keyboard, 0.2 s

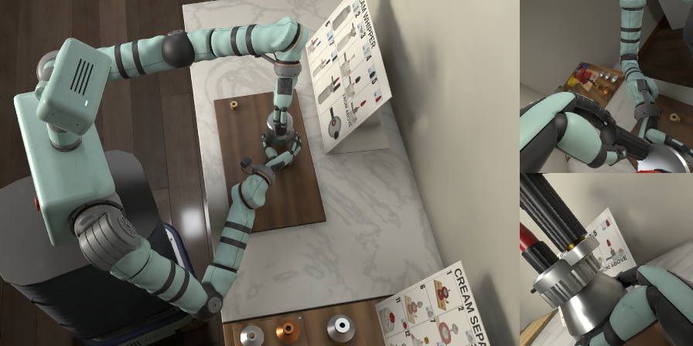R 20 1335 846, -7 9 99, 100 0 7, 74, tips 13 -4 105, 17 83 106, 4 83 105. L 22 1187 811, 1 100 -4, 7 4 100, 26, tips 13 -20 105, 20 -58 105, 5 -58 106. Base. Camera 1469, -2 88 48, 100 3 0

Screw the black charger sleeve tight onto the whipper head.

R> x15 index 0 -1 0 middle 0 -1 0 L> z3 thumb 0 2 -1 index 0 -1 0 middle 0 -3 0
